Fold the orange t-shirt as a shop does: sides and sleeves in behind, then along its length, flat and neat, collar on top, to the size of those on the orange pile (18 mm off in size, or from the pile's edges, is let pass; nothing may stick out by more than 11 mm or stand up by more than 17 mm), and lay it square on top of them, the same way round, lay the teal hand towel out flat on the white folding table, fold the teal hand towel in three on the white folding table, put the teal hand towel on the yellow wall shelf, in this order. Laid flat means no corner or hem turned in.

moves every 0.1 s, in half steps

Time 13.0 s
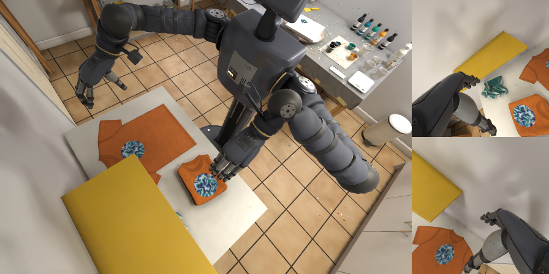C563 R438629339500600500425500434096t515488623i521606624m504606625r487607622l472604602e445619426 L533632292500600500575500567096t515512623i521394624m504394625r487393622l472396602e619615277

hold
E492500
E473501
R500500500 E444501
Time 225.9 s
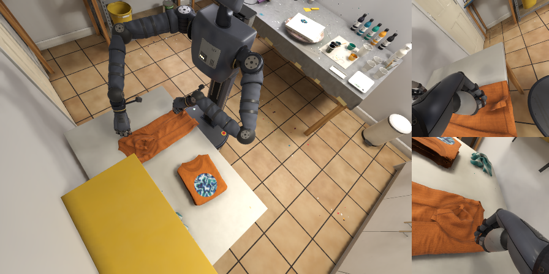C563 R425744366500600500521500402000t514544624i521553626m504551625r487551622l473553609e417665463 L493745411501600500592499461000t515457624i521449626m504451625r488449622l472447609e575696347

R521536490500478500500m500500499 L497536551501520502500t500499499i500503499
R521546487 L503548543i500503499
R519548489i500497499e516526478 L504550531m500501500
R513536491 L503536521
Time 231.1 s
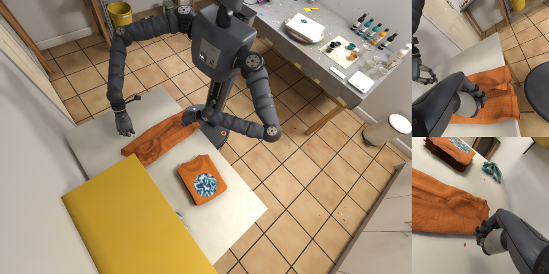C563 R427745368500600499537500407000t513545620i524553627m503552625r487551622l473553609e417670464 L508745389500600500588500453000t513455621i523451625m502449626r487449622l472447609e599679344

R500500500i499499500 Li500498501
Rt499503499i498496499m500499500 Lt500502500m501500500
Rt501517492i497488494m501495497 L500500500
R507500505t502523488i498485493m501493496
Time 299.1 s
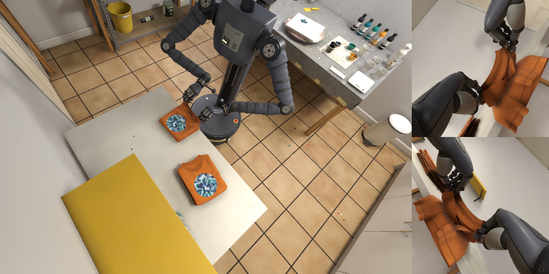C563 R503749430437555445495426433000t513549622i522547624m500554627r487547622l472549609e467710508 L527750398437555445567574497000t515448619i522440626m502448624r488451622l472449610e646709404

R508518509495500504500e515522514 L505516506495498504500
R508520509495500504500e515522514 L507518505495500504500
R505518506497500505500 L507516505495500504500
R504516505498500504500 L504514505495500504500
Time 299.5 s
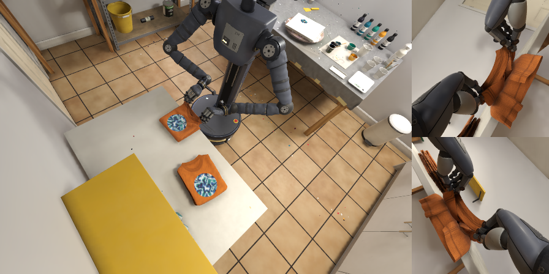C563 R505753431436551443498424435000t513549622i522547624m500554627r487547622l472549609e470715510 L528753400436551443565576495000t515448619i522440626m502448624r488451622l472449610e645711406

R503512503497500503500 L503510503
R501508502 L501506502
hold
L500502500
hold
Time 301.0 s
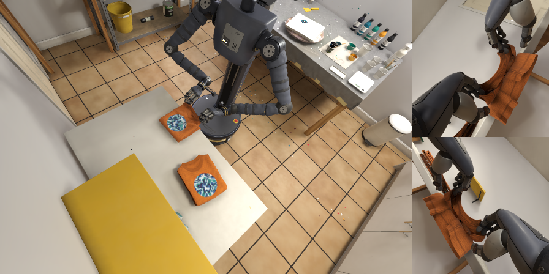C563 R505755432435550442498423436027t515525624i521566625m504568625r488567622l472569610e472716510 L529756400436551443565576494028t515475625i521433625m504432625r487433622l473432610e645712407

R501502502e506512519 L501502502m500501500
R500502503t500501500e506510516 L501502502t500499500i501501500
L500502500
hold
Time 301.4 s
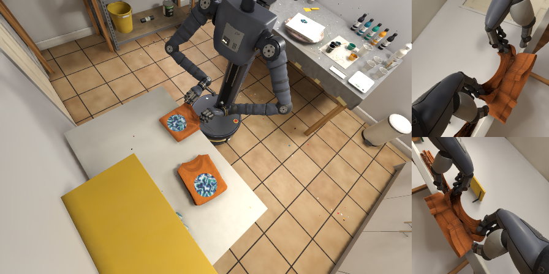C563 R505756432435550443498424436026t515526624i521567625m504567625r488567622l472569609e473718513 L529756400436550443565576494025t515473624i521433625m504433625r487433622l473431610e645713407

hold
R500500500 Li499500500
Rt500496500i500504500m500504500r500505500l500505500 Lt500504500i499495500m500496500r500495500l500496500
R503500503t500489500i500511500m500510500r500511500l500511500 L503500503498500501500t500511500i500489500m500489500r500489500l500489500
R504502505 L505500503i500490500
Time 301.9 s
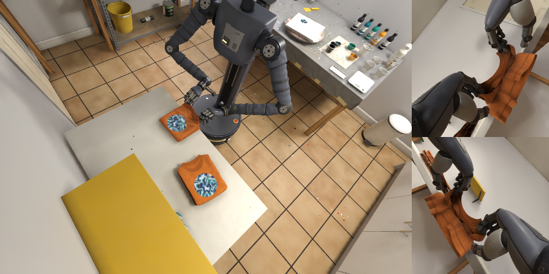C563 R505756432435550442498423436035t515522624i521572625m504572625r488573622l472575610e473718514 L529756400435550442564576494034t515478625i521428625m504428625r487428622l473426610e645713407

R509504508498500501500m500506500 L509504508500500503500i500493500
R513506512497500503500 L516506512498500504500i500498500
R516506518495500504500 L519508515497500503500
R517506520497500505500e516516515 L522506516497500503500
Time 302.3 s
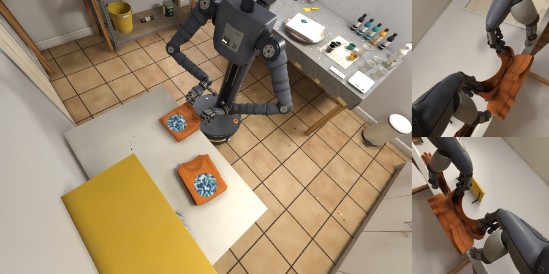C563 R508757435434548442499422437047t515516624i521578625m504578625r488578622l472580609e475720514 L532757403434548442563578493047t515484625i521422625m504422625r487422622l473420610e646713408

R519508518498500504500e518520521 L521506518495500504500
R519508518497500503500e517518520 L521508518495500504500
R519508515497500503500e519518518 L520508520497500503500
R517508514497500503500e519516518 L520508520497500503500
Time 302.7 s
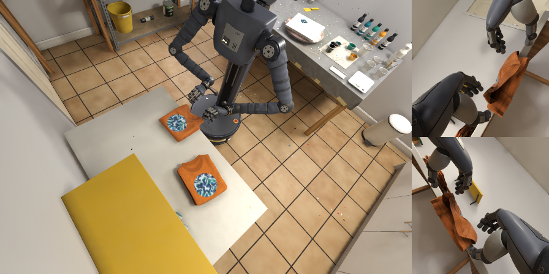C563 R511758438433545441501421439047t515516624i521578625m504578625r488578622l472580609e479724519 L536758406433545441561579491047t515484625i521422625m504422625r487422622l473420610e648713410

R517508514497500503500e517516517 L520508520498500504500
R517508514497500503500e519514515 L519506518498500504500
R516506512497500503500 L517506517497500503500
R514506509498500504500 L513506515
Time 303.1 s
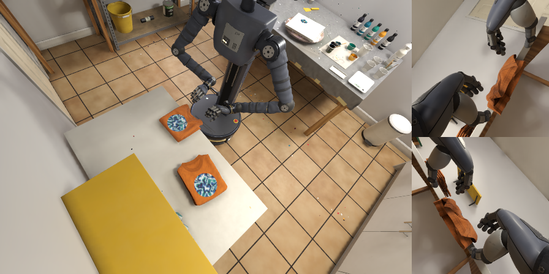C563 R516760441432542440503420441047t515516624i521578625m504578625r488578622l472580609e483727522 L541760410432542440559580489047t515484625i521422625m504422625r487422622l473420610e650713412

R509506508 L509506511498500501500
R505502506498500501500 L505502506
L503500503
R500500500 L501500502
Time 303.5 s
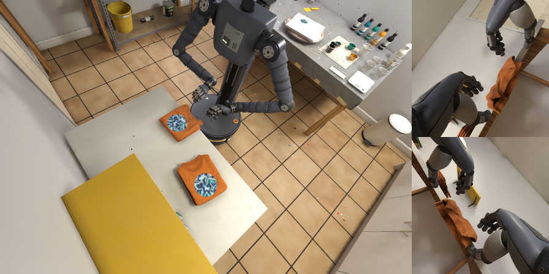C563 R517761442432541439504419441047t515516624i521578625m504578625r488578622l472580609e484728522 L542761412432541439558581489047t515484625i521422625m504422625r487422622l473420610e650714413

hold
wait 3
R500500500499500498500t500492500i500508500m500508500r500508500l500509500 L500500500501500502500t500508500i500492500m500492500r500492500l500492500
R499500498497500497500t500484500i500516500m500517500r500517500l500513498 L500498497503502503500t500516500i500483500m500484500r500484500l500487498
R497498500493498495500t500479500i500523500m500523500r500519500l500516495 L500498494505504506500t500522500i500477500m500477500r500480500l500484495
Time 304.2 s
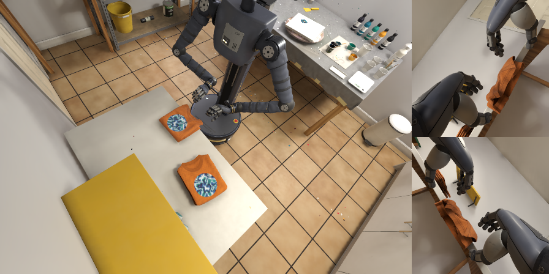C563 R517761442432541439503419442063t515508625i521586626m504586626r487587622l472590609e484728522 L542761412431541440557581489063t515492625i521414626m504414625r487414622l472411609e650713412

R496496498489498494500t500480498m500520499r500517500l500515493 L502498493509506508500t500520498i500483499m500480500r500480499l500488495
R495496497488498492500i500508499m500512499 L499498493512508511500t500512498i500492499l500491496
R493496495488498489500i500504499r500508500l499507496 L498498491513508512500i500497499r500493499l499493496
R492496494487498488500l500502499 L498498491513508512500r500498500l499495497
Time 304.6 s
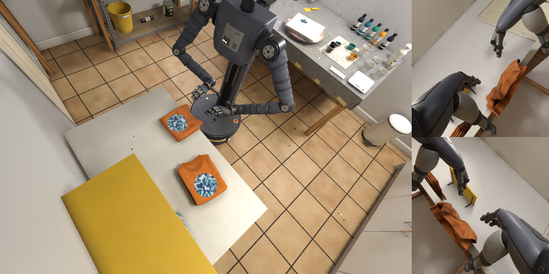C563 R516760441435539435500415448096t515489623i521603625m504606625r487603622l472603603e484728522 L542760411426540446551585493096t515511623i521398625m504394625r487395621l473400605e649712411

R492496494485498489500t500499500 L498498491513508512500i500497499
R492498494486498491500 L495498488513508512500
R492498494486498491500 L494498490513508512500
R491498492485498489500 L494500490513508512500
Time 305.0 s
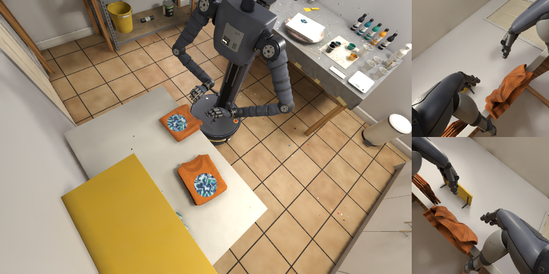C563 R514759440440537429493409459096t515488623i521604625m504606625r487607622l472604602e484728522 L541760409418538456542591500096t515512623i521394624m504394625r487393622l472399604e648712409

R489500491485498489500 L492500488513508512500
R491500489485498489500e507506508 L492500488513508512500
R492500491485498489500e509508511 L491500489513508512500
R491502492486498491500e507504505 L491502489513508512500
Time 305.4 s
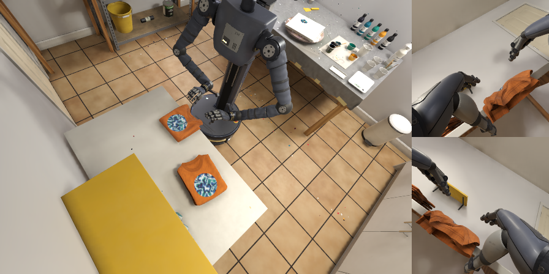C563 R512759437444534424486406469096t515488623i521604625m504606625r487607622l472604602e485729523 L539760407412534465533594507096t515512623i521394624m504394625r487393622l472399604e645713408

R489500491486498491500 L491502489513508512500
R488502489488498495500 L488502489509506511500
R489504488490498501500 L488504489502504509500
R488508486493500504500 L485510489497502508500
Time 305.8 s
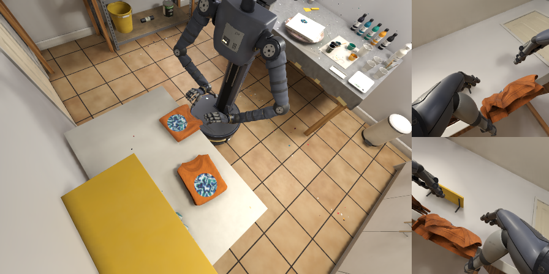C563 R510759435446529421483404477096t515488623i521604625m504606625r487607622l472604602e486729522 L537760405409529471527596512096t515512623i521394624m504394625r487393622l472399604e641715407

R488512486494500505500 L481514490494500508500
R490514485495500507500 L481516490492498507500
R491512487495500507500 L483516493494500505500
R495508491495500504500 L489512496497500503500
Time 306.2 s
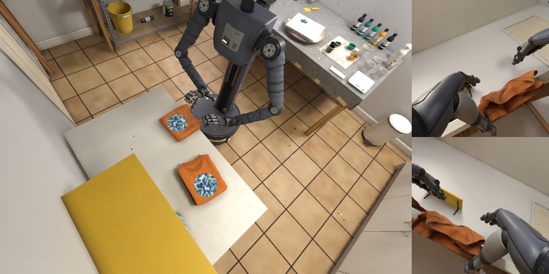C563 R508762432445522419487403482096t515488623i521604625m504606625r487607622l472604602e488730519 L532763402407522471521598507096t515512623i521394624m504394625r487393622l472399604e635719409

R496506495497500503500 L493506498498500501500
L496502498
hold
hold
hold
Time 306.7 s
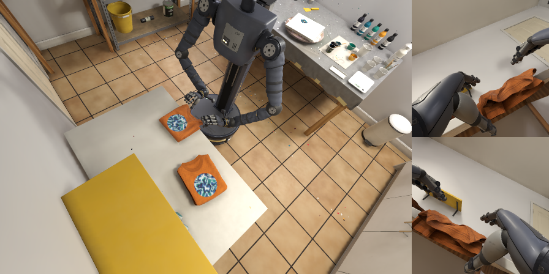C563 R507762431445521419488402483096t515488623i521604625m504606625r487607622l472604602e489730518 L531764402407521471520598507096t515512623i521394624m504394625r487393622l472399604e633720409

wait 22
R499502498 L499502498
R496504495 L496504498
R493508492 L490508495
R491512489 L486512493
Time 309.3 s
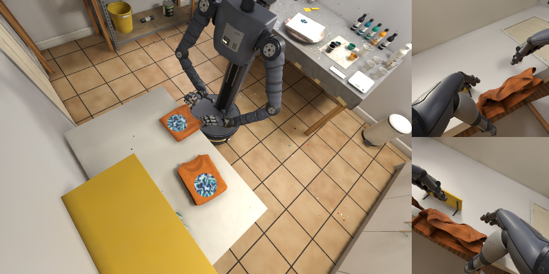C563 R507763431445521419488402483096t515488623i521604625m504606625r487607622l472604602e489730518 L531765402407521471520598507096t515512623i521394624m504394625r487393622l472399604e632721409

R490514485 L483512493
R488512484 L481510493
R486508483 L478508490
R486504483 L478504490
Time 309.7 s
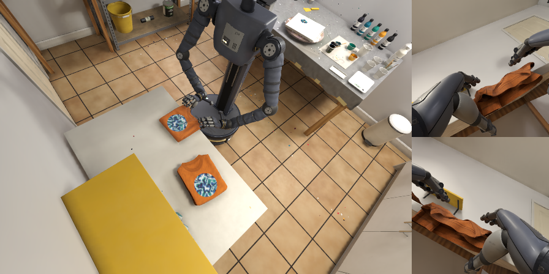C563 R504766427445521419488402483096t515488623i521604625m504606625r487607622l472604602e491730516 L526767400407521471520598507096t515512623i521394624m504394625r487393622l472399604e627723410

R487502482 L476502491
R487502482 L478502490
R487502482 L478502490
R486500481 L476500491
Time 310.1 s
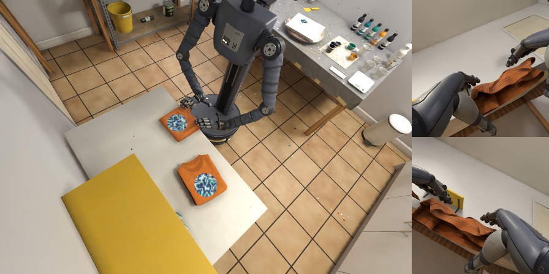C563 R501766423445521419488402483096t515488623i521604625m504606625r487607622l472604602e491730513 L521768398407521471520598507096t515512623i521394624m504394625r487393622l472399604e623724410

R487500482 L478500490
R490500485 L481500493
R492500488 L486500496
R495500494 L492500497
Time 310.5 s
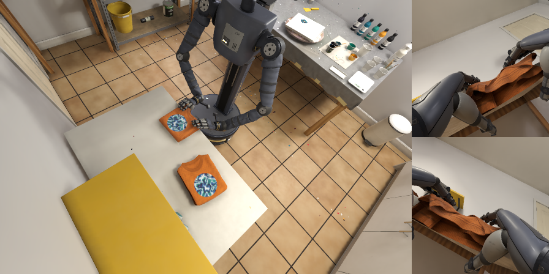C563 R498767419445521419488402483096t515488623i521604625m504606625r487607622l472604602e491729511 L517768396407521471520598507096t515512623i521394624m504394625r487393622l472399604e619724410

R499500498
R500500500
hold
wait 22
R500498500t500506502i500497501m500497501r500497500l500498501 L500498500t500498501i500502501m500502500r500503500l500503502
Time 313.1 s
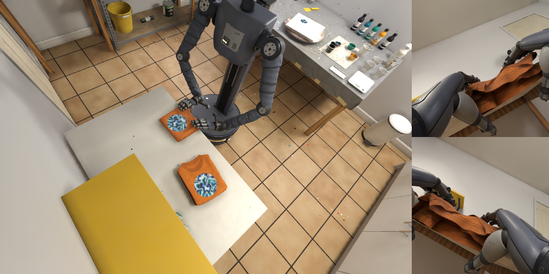C563 R498767419445521419488402483096t515488623i521604625m504606625r487607622l472604602e491729511 L517768396407521471520598507096t515512623i521394624m504394625r487393622l472399604e619724410

R501496502t500510502i500489501m500488501r500489500l500492504 L500496500t500490501i500511501m500511500r500511500l500505503
R501492502m500488500r500489500 L503492500t500488501i500511501m500512500r500512500
R503490503i500497499m500496499r500492499l500494503 L504490502t500495502i500502501m500501500r500505500l500501501
R504488505t500503499i500499499m500497499l500499500 L505490503t500484502i500506501m500501500r500503500l500501500
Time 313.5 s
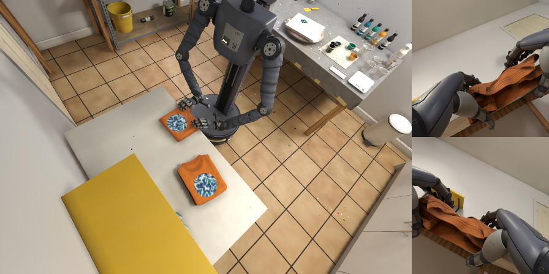C563 R499765420445521419488402483083t515498625i521595625m504596625r487595622l472596607e490729512 L517766396407521471520598506085t515502626i521402626m504402626r487404622l472404607e620724409

R505488506m500498500l500499501 L507488505t500502500i500503500m500503500
R507492508t500503500i500497500r500494500l500495502 L509490508t500505498i500500499
R509494508t500501500i500500501r500499500l500499501 L511492509t500506498i500499499
R509492508i500501500r500501500e494498500 L509492508t500500499
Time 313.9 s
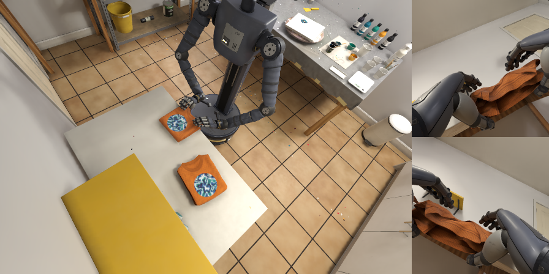C563 R500763421445521419488402483078t515501624i521593626m504593625r487592621l472594608e489729513 L519764398407521471520598506080t515502625i521406626m504406625r487406622l473405607e623723409

R508490509 L509490508t500494501i500502500m500502500r500504500l500503502
R507490508 L508488509t501479501i500510501m500508500r500506500l500505502
R508490506 L508488506t500496500i500502500m500501500r500503500l500503501
R507488505 L505486506t500489499i500505500m500502500r500503500l500502501
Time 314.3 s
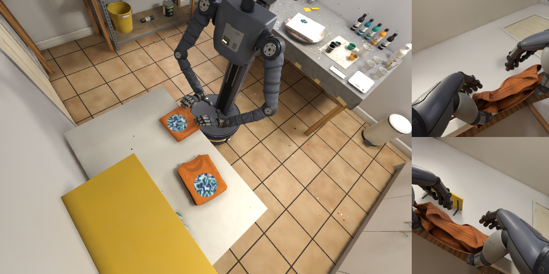C563 R502761423445521419488402483078t515501624i521594625m504593625r487594621l472595607e488728514 L521762399407521471520598507064t515490625i521412626m504410626r487411622l473409608e626721408

R505486506 L505486506t499511499i500494499m500495500r500495500l500495499
R504486505 L505486503r500495500l500496499
R504488505 L505486503
R503488503 L504486505
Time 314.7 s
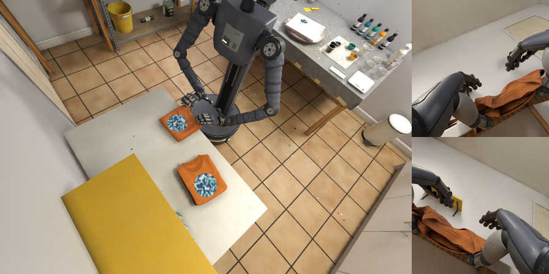C563 R503758424445521419488402483078t515501624i521594625m504593625r487594621l472595607e486728515 L522759400407521471520598506076t515498625i521407625m504407626r487406622l472406607e629720407

R504488502 L504486505
R504488502 L503486503
R503486503 L501486502
R501486502 L501486502
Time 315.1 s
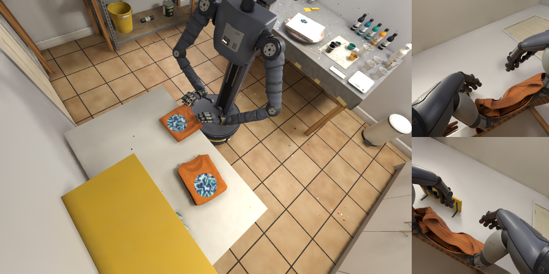C563 R504755424445521419488402483078t515501624i521594625m504593625r487594621l472595607e485727516 L522755401407521471520598507078t515499625i521407625m504406626r487406622l472405607e631719406

R500490500 L501488502
R500492500 L501492502
L500494500
hold
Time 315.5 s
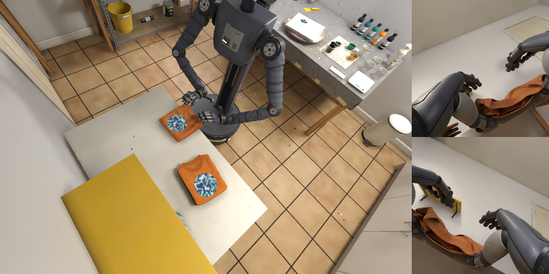C563 R504754424445521419488402483078t515500624i521594625m504593625r487594621l472595607e484727516 L523754401407521471520598507078t515499625i521407625m504406626r487406622l472405607e632718406

hold
hold
R501502502t500506500i500494500m500495500r500494500l501496501 L501502502t500497500i500505500m500505500r500505500l500502501
R501504502 L501506502
R501506502t500505500i500494500m500495500r500494500l500496501 L501508502i500505500m500505500r500505500l500503501
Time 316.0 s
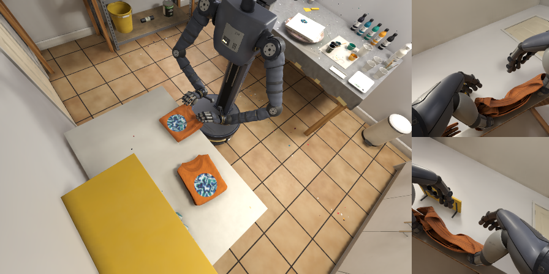C563 R504754424445521419488402483068t516505624i521588625m504589625r487588621l473591608e484727516 L523755401407521471520598506071t515497625i521411625m504411626r487411622l472407608e632718406

R501506502t499505500i500494500m500495500r500495500l500492501 L501506502t500497500i500505500m500505500r500505500l500504501
R500506503t499505500i500494500m500495500r500495500l500492501 L501506502i500505500m500505500r500505500l500505501
R500506503t500505500i500495500m500495500r500495500l500494500 L503506500t500497500i500505500m500505500r500505500l500507501
R500506500t500505500i500495500m500495500r500495500l500495500 L503506500t500497500i500505500m500505500r500505500l500506500
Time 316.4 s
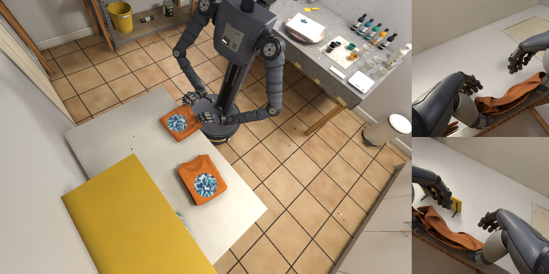C563 R504756425445521419488402483057t515511624i521582625m504583625r488582621l473582609e485727516 L523756401407521471520598506062t515494625i521418625m504417626r487417622l472415609e632718406

R500506500t500504500i500495500m500495500r500495500l500495500 L501506502i500505500m500505500r500505500l500505500
R501506502t500504500i500495500m500495500r500495500l500495500 L500506500t500497500i500505500m500505500r500505500l500504500
R501506502t500504500i500495500m500495500r500495500l500495500 L502506499t500497500i500505500m500505500r500505500l500505500
R501506502t500504500i500495500m500495500r500495500l500495500 L501506502t500496500i500505500m500505500r500505500l500505500
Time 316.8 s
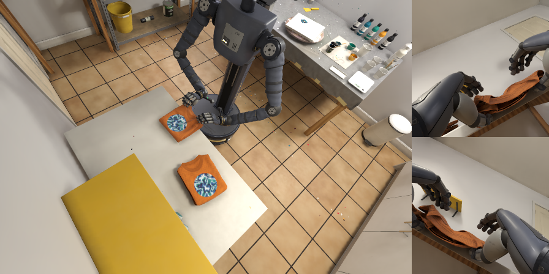C563 R504757425445521419488402483045t515516624i521575625m504576625r488576621l472575609e486728516 L523757401407521471520598506052t515491625i521424625m504423626r488423622l472421609e631719407

R501506502t500504500i500495500m500495500r500495500l500495500 L501506502t500496500i500505500m500506500r500505500l500505500
R501506502t500504500i500495500m500495500r500495500l500495500 L501506502t500496500i500505500m500506500r500505500l500505500
R501506502t500504500i500496500m500495500r500496500l500495500 L501506502t500495500i500505500m500506500r500505500l500505500
R501506502t500505500i500496500m500495500r500496500l500495500 L501506502t500495500i500505500m500506500r500505500l500505500
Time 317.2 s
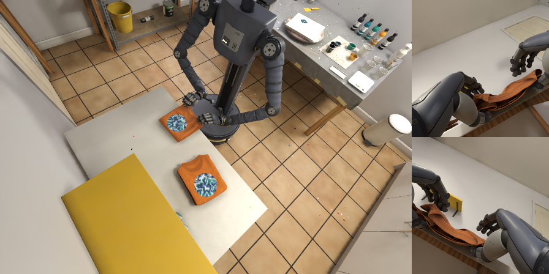C563 R504759425445521419488402483034t515520624i521569625m504570625r488570621l472569609e487728516 L524759401407521471520598507040t515486625i521430625m504431626r488430622l472428609e631719407

R498506501t500505500i500496500m500495500r500496500l500495500 L501506502t500494500i500505500m500506500r500505500l500505500
R498506501t500505500i500496500m500495500r500496500l500495500 L500506500t500494500i500505500m500506500r500505500l500505500
R501506502t500505500i500495500m500495500r500496500l500495500 L502506499t500493500i500505500m500506500r500505500l500505500
R501504502t500505500i500495500m500495500r500496500l500495500 L503504500t500493500i500505500m500506500r500505500l500505500
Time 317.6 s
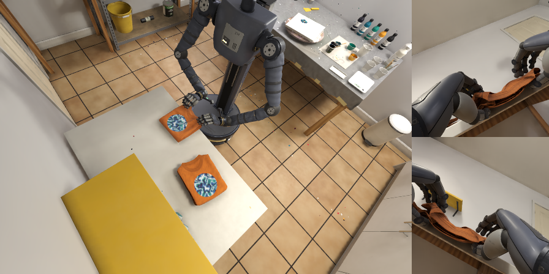C563 R504760425445521419488402483023t515526624i521563625m504563625r488565621l472562609e488729516 L524760401407521471520598507026t515478625i521437626m504439626r488436622l472434609e630720408

R501504502t500505500i500495500m500495500r500496500l500495500 L501504502t500493500i500505500m500506500r500505500l500505500
R501506502t500505500i500495500m500495500r500496500l500495500 L501506502t500493500i500506500m500506500r500505500l500505500
R500506500t500505500i500495500m500495500r500496500l500495500 L503506500t500493500i500506500m500506500r500505500l500505500
R500506500t499505500i500495500m500495500r500496500l500495500 L503506500t500493499i500506499m500506499r500505500l500506500
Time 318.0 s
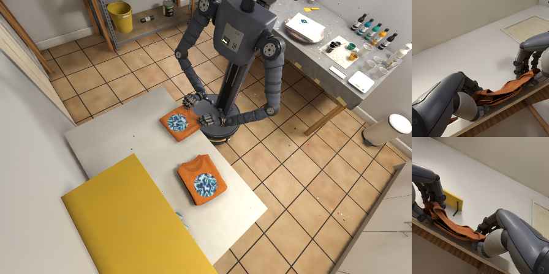C563 R505761425445521419488402483011t516532625i521557626m504557626r488560621l472556609e488729516 L524761401407521471520598506012t515471625i521443626m504445626r487442622l472441609e630720408

R501506502t499505500i500495500m500495500r500496500l501495500 L500506500t500492499i500507499m500507499r500505500l501506500
Rt500506500i500494500m500494500r500495500l501495500 Lt500492499m500507499r500505500l501506500
Rt500507499i500494499m500494499r500495500l500496500 Lt500497499i500506499m500506499r500505500l500506500
Rt500508499i500492498m500493499r500495500l500497500 L500500500i500506499r500506500l500505500
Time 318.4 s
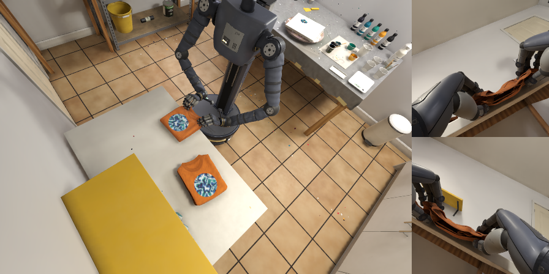C563 R505762426445521419488402483005t515534625i521554626m504553627r487554622l472550609e489729516 L524762401407521471520598506009t515472625i522447626m504450627r487449622l472449610e629721408

Rt500506499i500496499m500497499r500493500 Li500506499m500502499r500505500
Rt502520493i499489496m500494496r500493500 Lt500493499i499504499m500502499
Rt504535485i498481492m500489494 Lt501478494i498508496m500506497
Rt505543477i497475488m501486492 Lt503464487i498515493m501511495
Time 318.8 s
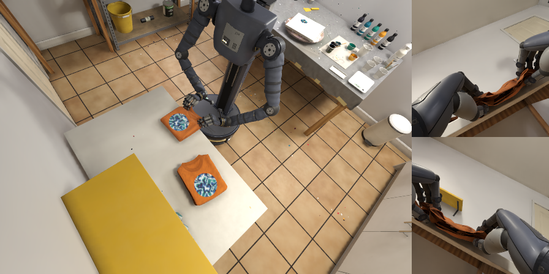C563 R505762426445521419488402483003t515536625i521553626m503553626r487549622l472549609e489729516 L524762402407521471520598506007t514472625i521450625m504450626r487452622l472451609e629721408

Rm502486493 Lt506455479i498520490m502514493
Li498520490
Lt506455478i497521489
hold
Rt504541478
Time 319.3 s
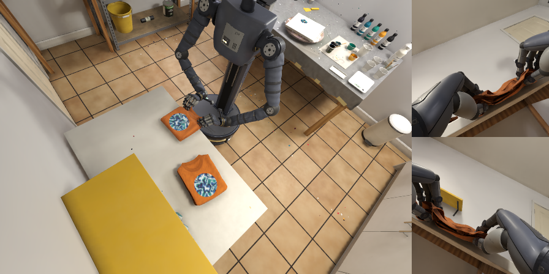C563 R505762426445521419488402483002t517537625i522553626m508553627r487548622l472549609e489729516 L524762402407521471520598506004t515468625i522449626m502451627r487452622l472451609e629721409

Li497524488
hold
R499498498502500499500 L499498498i497524488
R499492498503500497500 L499494498503500497500
R495484497508500493500e479490503 L496484495508498493500
R493474495509500489500i496475488e470484505 L495476494511500491500
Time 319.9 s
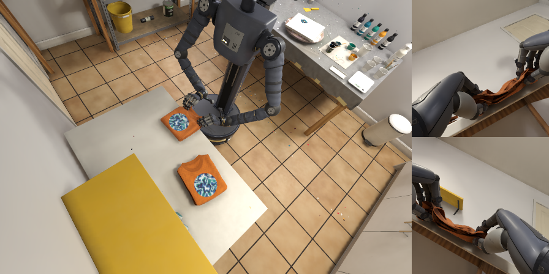C563 R505761426445523420487403481002t517537625i522553627m508553627r487547622l472549609e487728516 L524761401407523471521597508004t514468625i521449626m502451627r487452622l472451609e631720408

R492466491512500487500 L493470492512500487500
R491462489515500484500 L491464489515500484500t506457478
R489458488515500484500 L489460491515500484500
R488458489515500484500 L488460489515500484500
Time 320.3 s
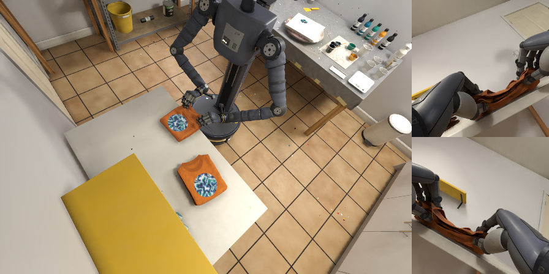C563 R503754424448537423476407471002t517537625i522553627m508553627r487547622l472549609e480725519 L523754399410535473531593518004t514468625i521449626m502451627r487453622l472451609e637714404

R485458486515500487500 L487460488517500486500
R484458485515500487500 L484458485517500486500
R481456482515500484500e470476497 L481458482515500484500
R480454480515500484500e469474492 L482458479515500484500
